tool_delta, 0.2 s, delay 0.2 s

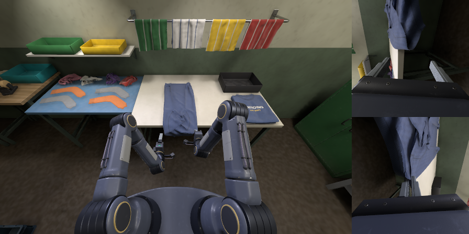R 147 759 515, 0 44 90, 1 -90 44, 5. L -103 785 453, 1 33 94, 0 94 -33, 100. Base. Head 0 49. Camera 1577, 0 75 66, 100 0 0

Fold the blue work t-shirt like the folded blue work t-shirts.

R500500500 L522499542509500500500 B500500500 E501500
